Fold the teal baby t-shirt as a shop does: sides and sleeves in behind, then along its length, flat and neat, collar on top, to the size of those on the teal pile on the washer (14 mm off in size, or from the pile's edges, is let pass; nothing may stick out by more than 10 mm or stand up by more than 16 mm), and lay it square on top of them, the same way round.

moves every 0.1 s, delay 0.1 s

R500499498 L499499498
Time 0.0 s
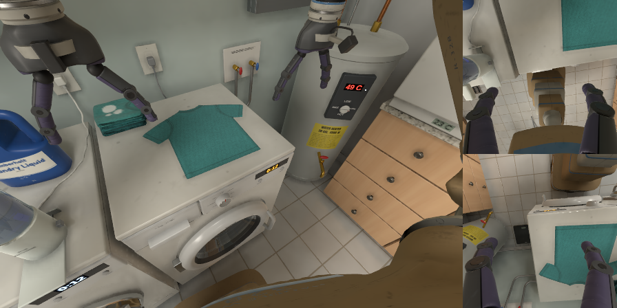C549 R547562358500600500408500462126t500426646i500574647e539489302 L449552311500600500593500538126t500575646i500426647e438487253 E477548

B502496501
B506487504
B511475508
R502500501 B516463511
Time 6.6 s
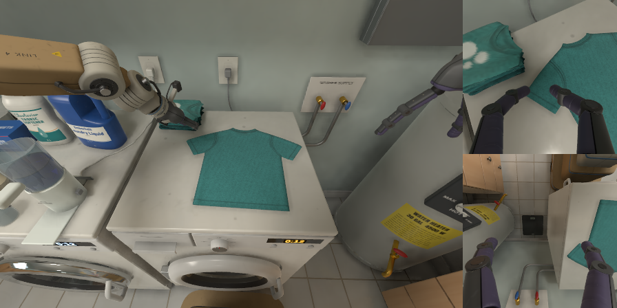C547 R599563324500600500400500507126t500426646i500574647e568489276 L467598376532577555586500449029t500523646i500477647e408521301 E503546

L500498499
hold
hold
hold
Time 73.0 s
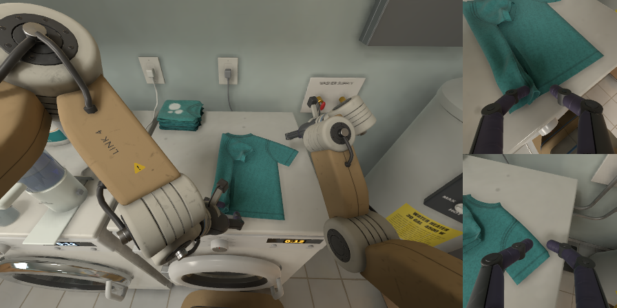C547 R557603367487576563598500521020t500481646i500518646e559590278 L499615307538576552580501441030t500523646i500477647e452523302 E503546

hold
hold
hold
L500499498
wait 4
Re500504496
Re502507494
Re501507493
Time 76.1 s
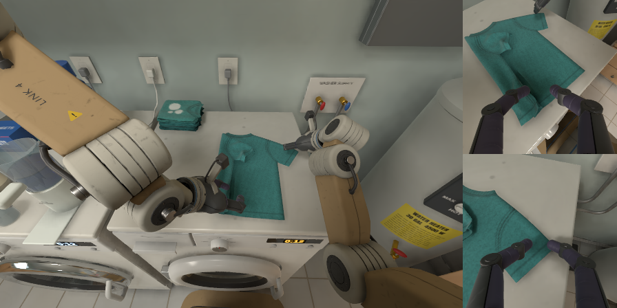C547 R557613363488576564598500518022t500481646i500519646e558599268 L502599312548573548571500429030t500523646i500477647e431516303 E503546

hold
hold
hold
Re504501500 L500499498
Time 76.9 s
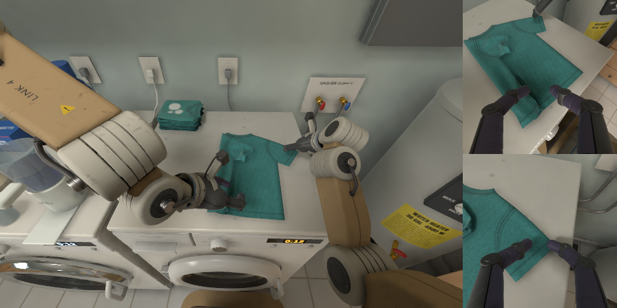C547 R557613363488576564598500518022t500481646i500519646e559599268 L503598312549573547570499429030t500523646i500477647e430516303 E503546

R500503499499500499500e508504496
R501505498
R500505499500500500500
R500505499
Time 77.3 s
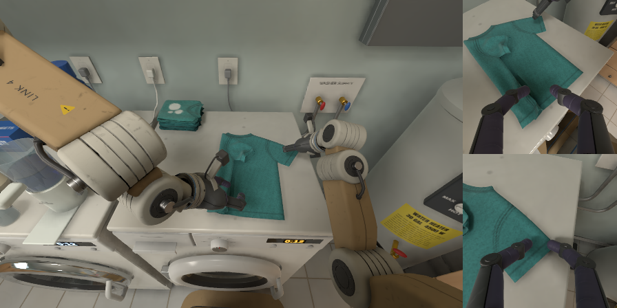C547 R557614363489577563598499518022t500480646i500519646e561601267 L502598312549573547570499428030t500523646i500477647e430516303 E503546

R500503499
R500502499
R500502499
R500502499
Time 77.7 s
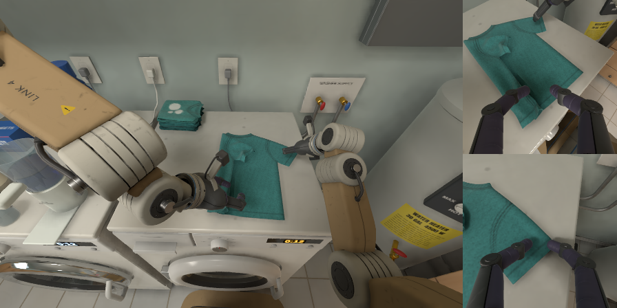C547 R557617363489577563598499518022t500480646i500519646e561601266 L503598312549573547570499428030t500523646i500477647e430516303 E503546

R499502499
R499502499
R500501499
R500498499
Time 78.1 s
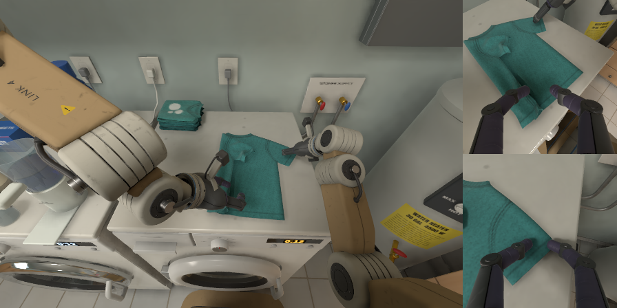C547 R557618364489577563598499518021t500481646i500519646e560602265 L503598312549573547570499428030t500523646i500477647e430516303 E503546

hold
hold
R500499499
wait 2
Rt500499501
R500499499
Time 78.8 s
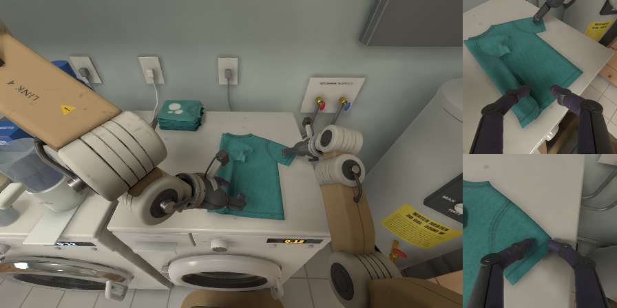C547 R557618364489577563598499518022t500481646i500519646e560602265 L503598312549573547570499428030t500523646i500477647e430516303 E503546

R500500499
R500501499
Rt500501500
R499501499t500504499i500496499
R498501499t500510497i500488496
R498501498t500517493i500477490
R498501498t500523489i500469484
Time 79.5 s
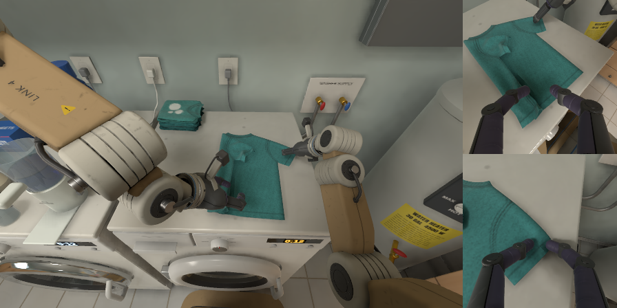C547 R556618364489577563598500518013t500485645i500515645e560602265 L503598312549573547570499428030t500523646i500477647e430517303 E503546

R498500498t500519490i500475485
R497500498t500512495i500483493
R497500498t500509497i500488496
R497500499t500510496i500486494
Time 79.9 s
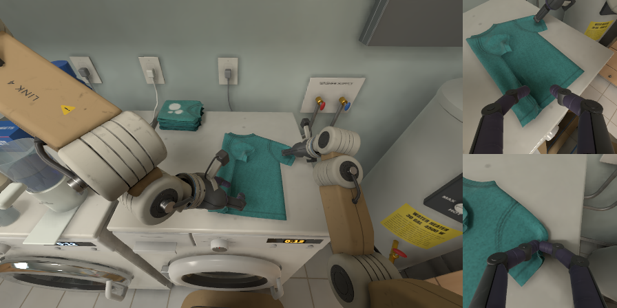C547 R555619363489577563598499518000t500495642i500503641e560602265 L503598312549573547570499429030t500523646i500477647e430516303 E503546

R497501499t500509496i500487494
R497501499t500513494i500482491
Rt500515492i500478487
Rt500518490i500474484
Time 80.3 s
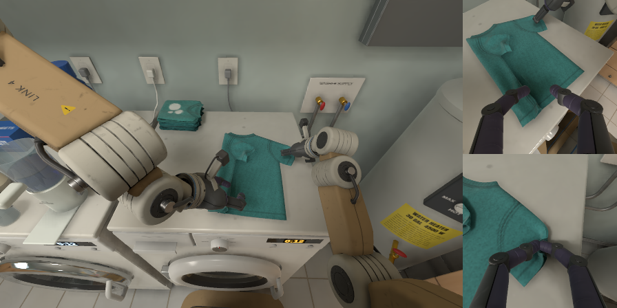C547 R554618363489577563598499518000t500494643i500505643e560602265 L503598312549573547570499428030t500523646i500477647e430517303 E503546

Rt500520488i500471481
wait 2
R497498499
R495494499
R493489499500500501500
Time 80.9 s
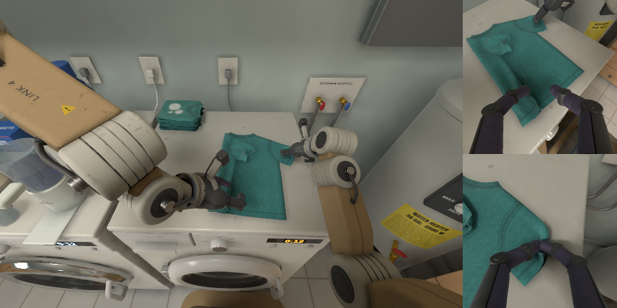C547 R553618363489577563598499518000t500495643i500505643e560602265 L503598312549573547570499429030t500523646i500477647e430517303 E503546

R492486499t500515492i500477487
R490484500t500510496i500485493
R489483501t500508496i500487494
R486481501t500512494i500483492
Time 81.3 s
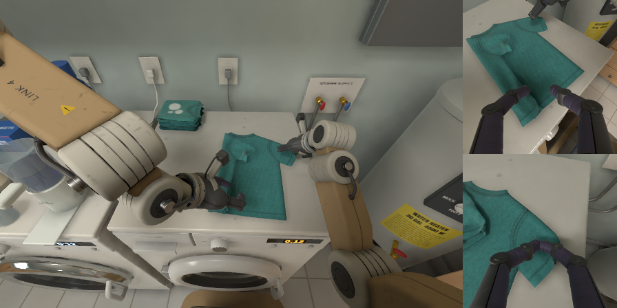C547 R550613363488577563598500518000t500494644i500505643e561601267 L503598312549573547570499429030t500523646i500477647e430516303 E503546

R487484500t500501502i500501503
R492490499
R498496499t500502501i500499502
Rt500507497i500491496
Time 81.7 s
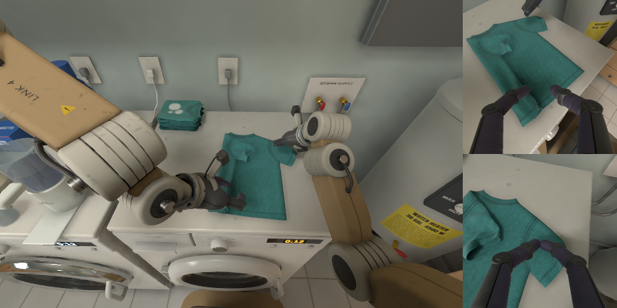C547 R546608364489577563598500518000t500493647i500507647e562598270 L503598312549573547570499429030t500523646i500477647e430516303 E503546

Rt500509496i500488495
R503499498500501500500t500505497i500493496
R508499497t500494499i500504499
R512500497500502500500t500484500i500514500
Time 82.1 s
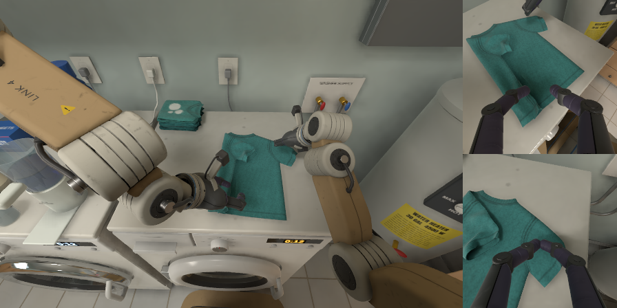C547 R547608364489577563599500517000t500493646i500507646e562599270 L503598312549573547570499428030t500523646i500477647e430516303 E503546

R512500497500502500500t500484500i500516501
R511501497500502500500
R510502498501502500500
R509503498501502500500
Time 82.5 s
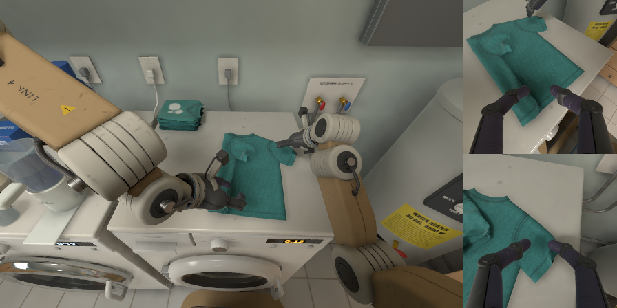C547 R552609363491577564599500514028t500477646i500522647e563600268 L503598312549573547570499428030t500523646i500477647e430516303 E503546

R507503498500502500500
R506503498500502500500
R506504498
R505506498500501499500
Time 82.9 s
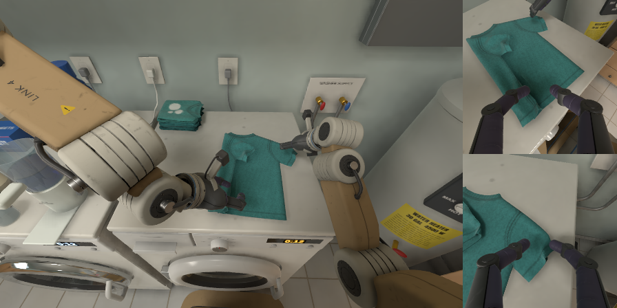C547 R555611362492576564599501512029t500477646i500523647e564601267 L503598312549573547570499428030t500523646i500477647e430516303 E503546

R503508499
R502506499
hold
hold
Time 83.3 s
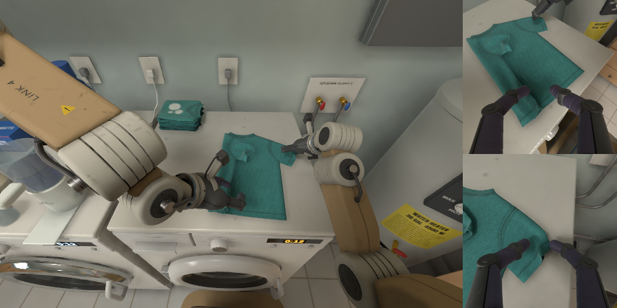C547 R556614362493577564599500511029t500477646i500523647e564602266 L503598312549573547570499429030t500523646i500477647e430516303 E503546

hold
hold
hold
R500498500
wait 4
R499501498
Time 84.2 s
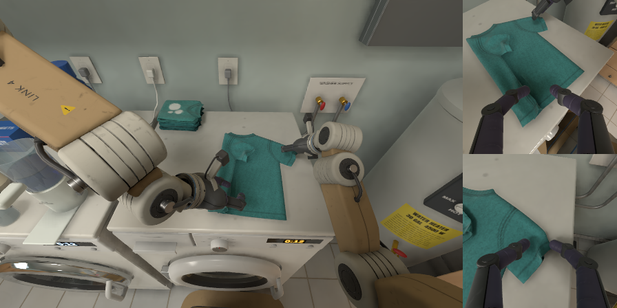C547 R556614363493577564599500511029t500477646i500523647e564602266 L503598312549573547570499428030t500523646i500477647e430516303 E503546

R499504498
R499505498
R500504498
R500504498
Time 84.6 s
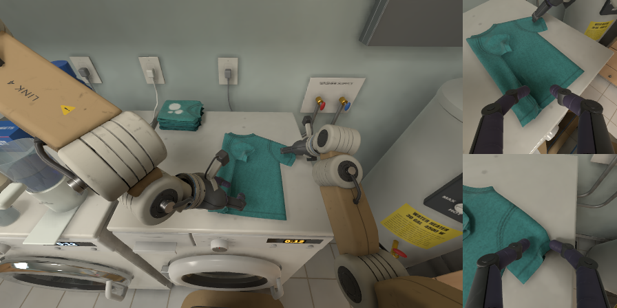C547 R556616362493577564599500511029t500477646i500523647e564602265 L503598312549573547570499428030t500523646i500477647e430516303 E503546

R500503499500500501500
R500502499
R500501499
R500501499
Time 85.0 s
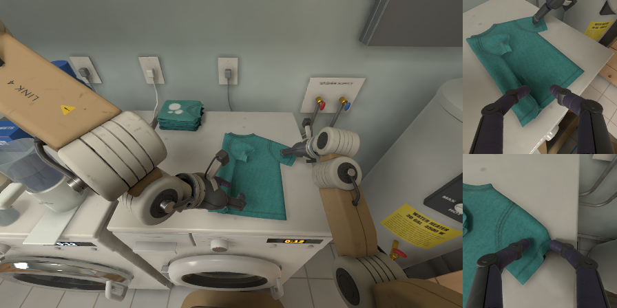C547 R556618362492577564599501511029t500477646i500523647e563603264 L503598312549573547570499428030t500523646i500477647e430516303 E503546

R500502499
R500498499
hold
hold
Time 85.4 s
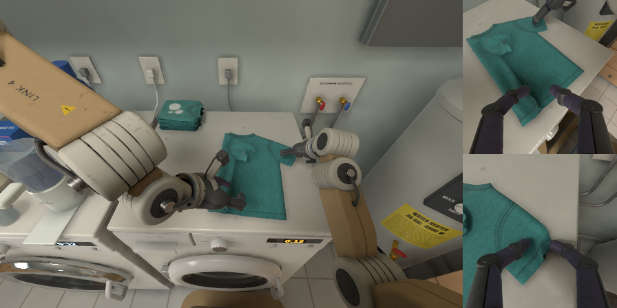C547 R556618362492577564599501511029t500477646i500523647e563603264 L503598312549573547570499428030t500523646i500477647e430516303 E503546

R500499499
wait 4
R500500499t500501501
R500501499
Rt500502500i500498500
R499501499t500505498i500493498
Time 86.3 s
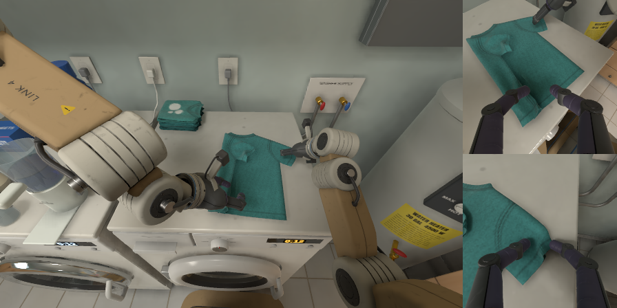C547 R556618362492576564599501511028t500477646i500522647e563603264 L503598312549573547570499428030t500523646i500477647e430516303 E503546

R498501499t500511496i500484495
R497501498t500518493i500475489
R497500498t500520492i500472487
R497499498i500482492
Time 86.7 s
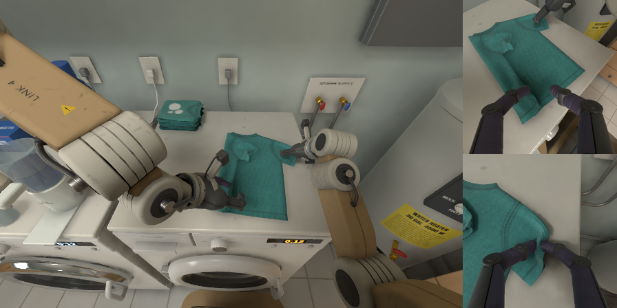C547 R555619362492577564599501511001t500489642i500507641e563603264 L503598312549573547570499429030t500523646i500477647e430517303 E503546

R497500499t500507498i500490497
R497500499t500503500i500497500
R497500499t500504500i500494499
R497501499t500510496i500486494
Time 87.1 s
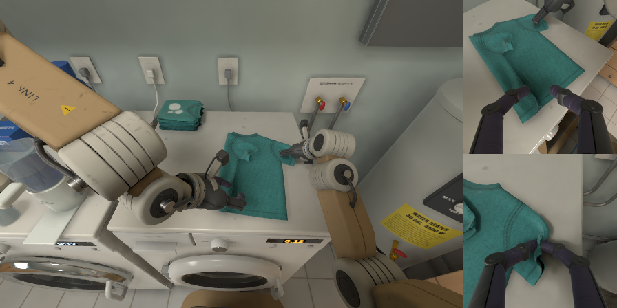C547 R554618362492576564599501511001t500490643i500508643e563603264 L503598312549573547570500428030t500523646i500477647e430516303 E503546

R496501499t500512495i500482492
R496501498t500517492i500476487
R496501498t500520490i500472484
Rt500522488i500470481
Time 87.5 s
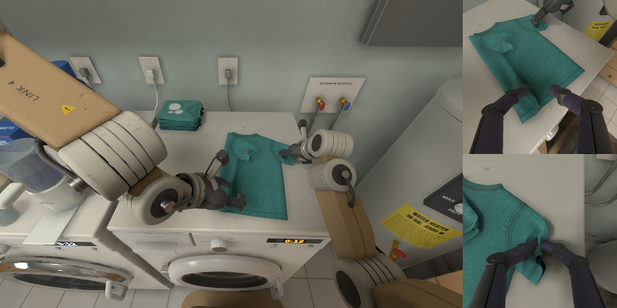C547 R553618362492576564599501511000t500491644i500508643e563603264 L503598312549573547570499428030t500523646i500477647e430517303 E503546

Ri500469481
R499501499
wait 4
R497498499
R495494499500500499500
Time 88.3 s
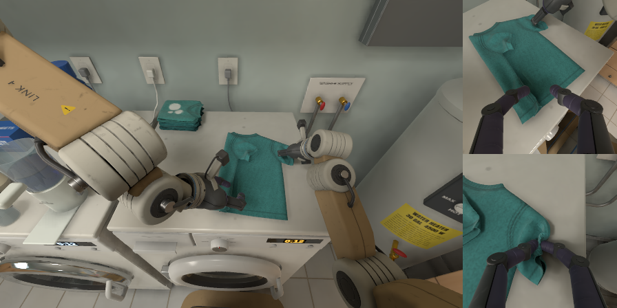C547 R552618362492576564599501511000t500491644i500508643e563603264 L503598312549573547570499428030t500523646i500477647e430517303 E503546

R494490499
R493488499t500517491i500476487
R492487500t500511495i500484493
R491486501t500508496i500488495
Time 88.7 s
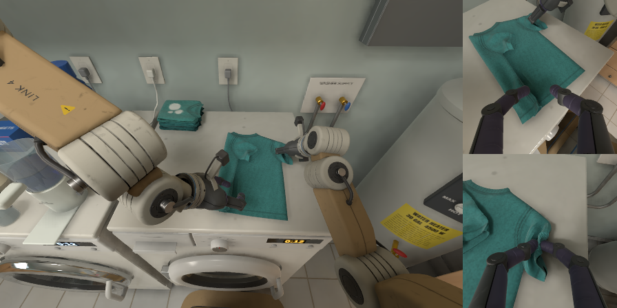C547 R550615362493576564599500511000t500491644i500507644e564602265 L503598312549573547570499429030t500523646i500477647e430516303 E503546

R488484501
R486482501t500509496
R484480501
R483481501
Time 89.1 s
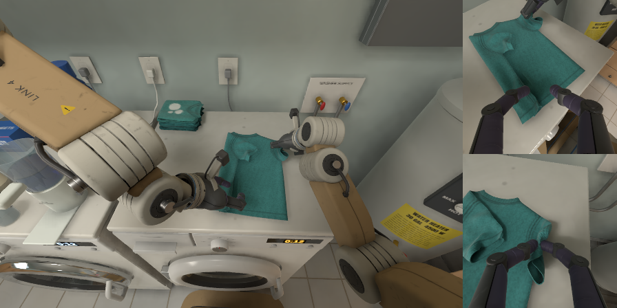C547 R545609363493576564599500511001t500490644i500507644e565599270 L503598312549573547570499429030t500523646i500477647e430516303 E503546

R482483501i500487495
R482485501
R482487501
R482488501t500510496i500487494
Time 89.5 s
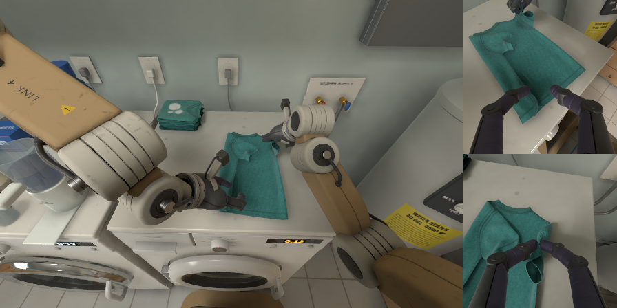C547 R537602364493576564599500511001t500490645i500507644e564595275 L503598312549573547570499429030t500523646i500477647e430516303 E503546

R481489501
R482491501
R489494500t500511495
R496497499
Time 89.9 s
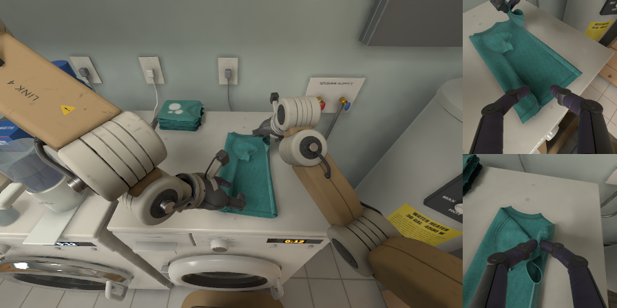C547 R530599365493577564599500511001t500490645i500507644e562591278 L503598312549573547570499429030t500523646i500477647e430516303 E503546

hold
hold
hold
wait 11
Re501501499
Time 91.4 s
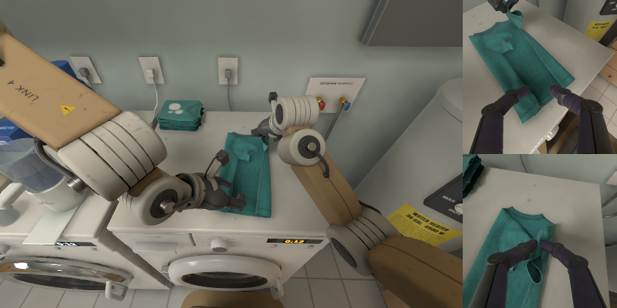C547 R529599365493576564599500511001t500490645i500507644e561590279 L503598312549573547570499428030t500523646i500477647e430516303 E503546

hold
Rt500512495i500485493
Rt500511496i500486494
R494500499
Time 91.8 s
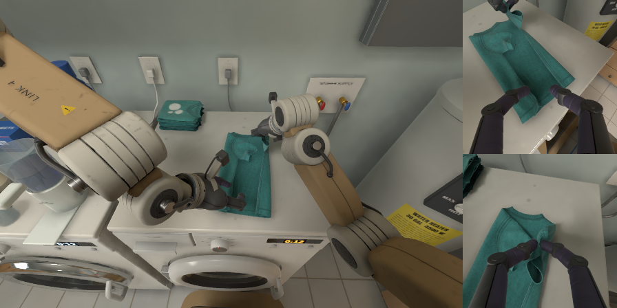C547 R529599365493576564599500511001t500490645i500507644e561591278 L503599312549573547570499428030t500523646i500477647e430516303 E503546

R488502500t500511495
R485504500i500485493e496496503
R485505500t500512495e497497503
R487506500t500513494i500483492
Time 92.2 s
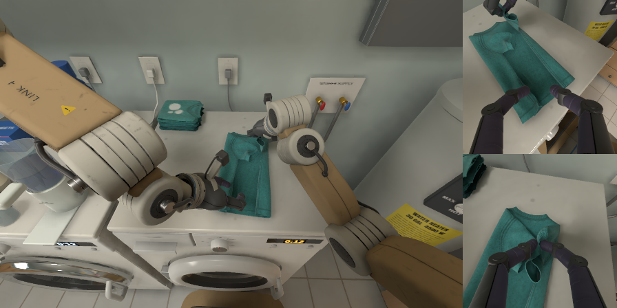C547 R525601366494577564599499511001t500490645i500507645e561590279 L503599312549573547570499428030t500523646i500477647e431517303 E503546

R487506500t500516492i500479489
R487506499t500514493i500480490
R488507500t500512495i500485493
R489508500
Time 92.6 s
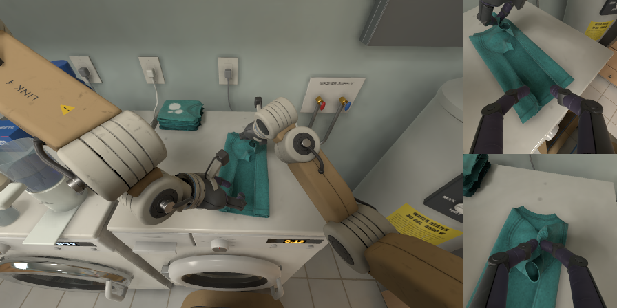C547 R520603366493576564599500511000t500490646i500507645e559589279 L503598312549573547570499429030t500523646i500477647e430516303 E503546

R489509500
R489509500
R490510500t500512494i500484492
R490510500
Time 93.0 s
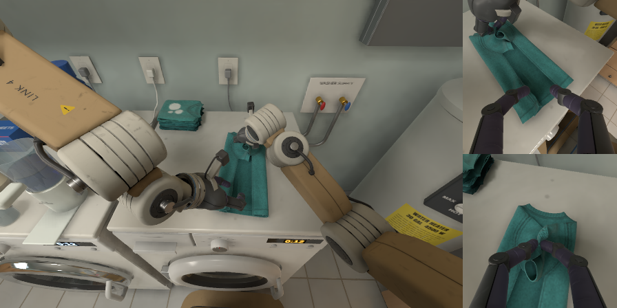C547 R515608367493577564599500511001t500491646i500508645e558588279 L503598312549573547570499429030t500523646i500477647e430516303 E503546

R492510500
R495506499
hold
hold
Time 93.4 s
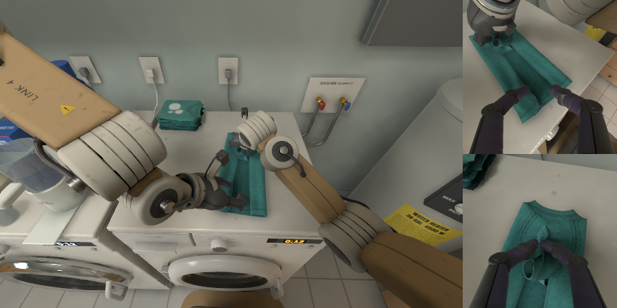C547 R512612367493576564599500511001t500491646i500508645e557588279 L503598312549573547570499428030t500523646i500477647e431516303 E503546

hold
hold
hold
R501499499
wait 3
R499499500
R498499501
R497499501
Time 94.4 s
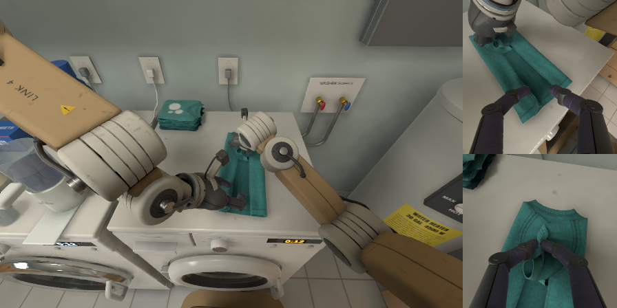C547 R511612367493576564599500511001t500491646i500508645e556588280 L503598312549573547570499429030t500523646i500477647e430516303 E503546

R496498501
R496498502
R497499502
R498499500
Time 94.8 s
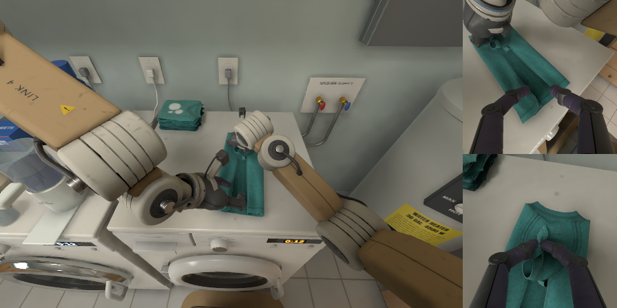C547 R510612368493577564599500511001t500491646i500508645e555587280 L503598312549573547570499429030t500523646i500477647e430516303 E503546

hold
hold
hold
R500498499500499500500i500484493
R498498498500497500500t500506497i500491496e501498501
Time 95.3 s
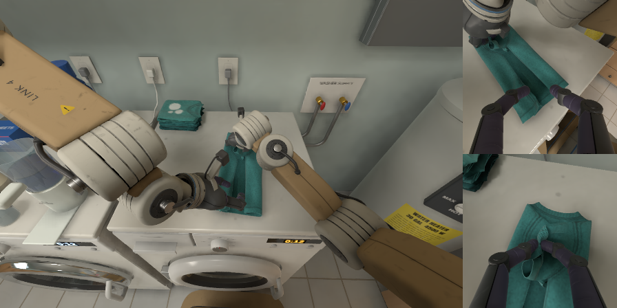C547 R509612369493576564599500511001t500491646i500508645e555586280 L503598312549573547570499428030t500523646i500477647e430516303 E503546

R497499498500496500500t500495499i500505500
R498499498500497501500t500487500i500514501
R498499497500497501500t500486501i500516502
R498498497501496500500t500491501
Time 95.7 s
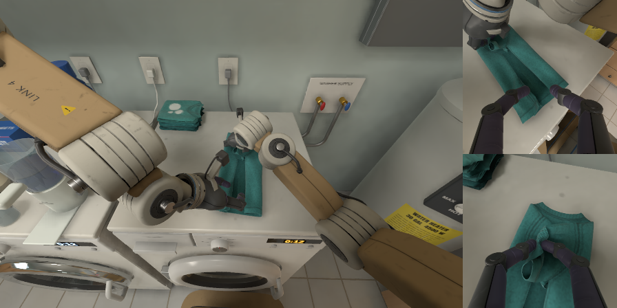C547 R508613368490576564599500516017t500482645i500515646e555587280 L503599312549573547570499428030t500523646i500477647e430517303 E503546

R498498497501496500500
R498498498501497500500i500501500
R497498498500497500500
R498498497500496500500
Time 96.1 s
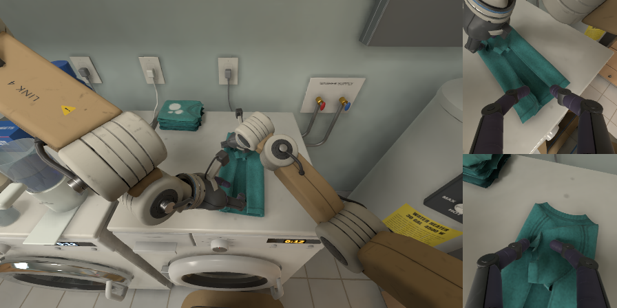C547 R507612368487576564598500521030t500476646i500523647e555588279 L503599312549573547570499428030t500523646i500477647e430516303 E503546

R499499497500496501500
R500499497501497501500
hold
hold
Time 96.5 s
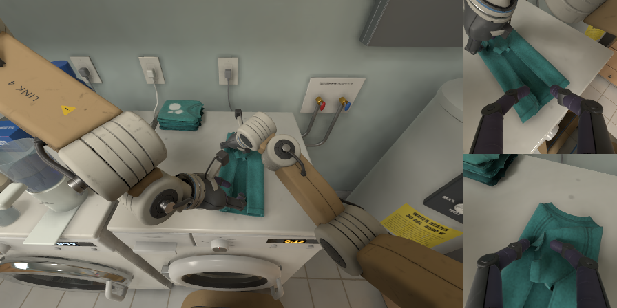C547 R506612367483575563597501525030t500476646i500523647e555589278 L503599312549573547570499428030t500523646i500477647e430516303 E503546

hold
hold
R500498499e502496505
Re504494507
R499500499500500502500
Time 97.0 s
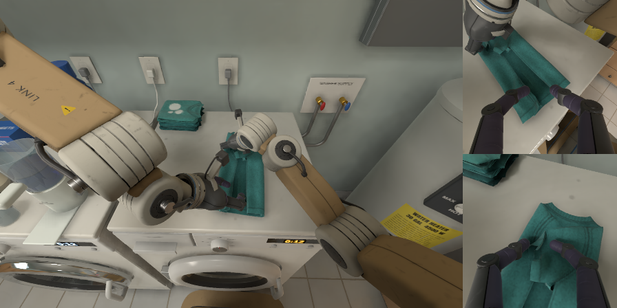C547 R506612367483575564597500525030t500476646i500523647e556588279 L503598312549573547570499429030t500523646i500477647e431516303 E503546

R495501499500499505500
R493501498500499506500
R493500498501500507500
R493500498501500507500
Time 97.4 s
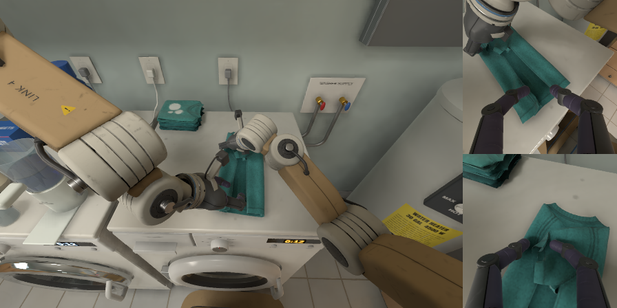C547 R504613367479574563596505526030t500476646i500523647e556589278 L503599312549573547570499429030t500523646i500477647e430516303 E503546

R493499498501500507500
R493499498501500507500
R493498499501500507500e501501499
R493498499501500507500e502500501
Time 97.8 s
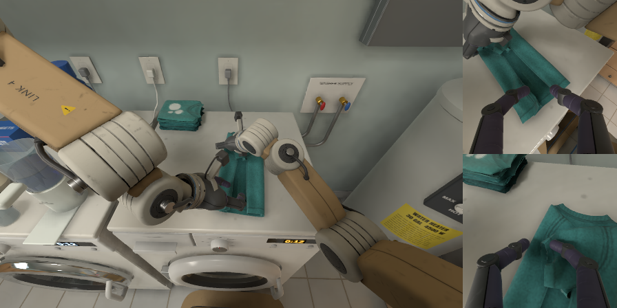C547 R501613367472571564595515526030t500476646i500523647e555591276 L503599312549573547570499428030t500523646i500477647e430516303 E503546

R493498499501500507500e502500501
R493498499501500507500
R494498499500500506500
R494499499500500507500
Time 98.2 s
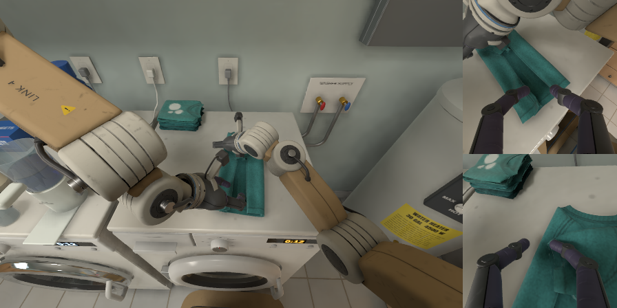C547 R497613367465567565594524526030t500476646i500523647e556592276 L503598312549573547570499428030t500523646i500477647e430516303 E503546

R494499499501500507500e501502499
R495498499501500505500e503499502
R495497499e502497504
R496493499e500495505
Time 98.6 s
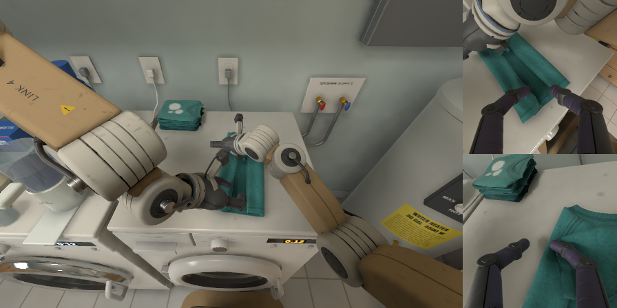C547 R494613367459563566591532526030t500476646i500523647e556592275 L503598312549573547570499428030t500523646i500477647e430516303 E503546

R498487499
R502481498
R506477496
R511475494e501496503
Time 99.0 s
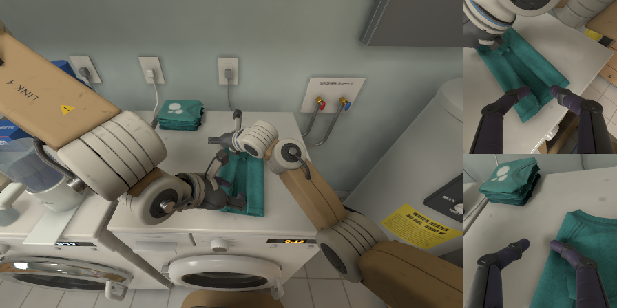C547 R494607367459563566591532526030t500476646i500523647e555591276 L503598312549573547570499428030t500523646i500477647e430516303 E503546

R515475492e503497503
R513483494
R507492497
hold
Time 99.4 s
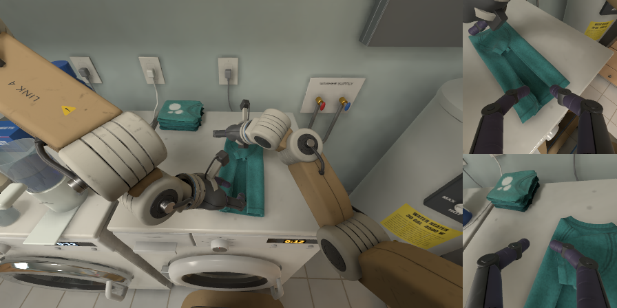C547 R499600365459563566591532526030t500476646i500523647e556591277 L503599312549573547570499428030t500523646i500477647e430517303 E503546

hold
R517493496501504498500 L502499501500503501500t500503500i500498500
R533487493501508496500 L503499504499506502500t500514500i500486500
R541485492501510495500 L504498506499508502500t500521500i500478500
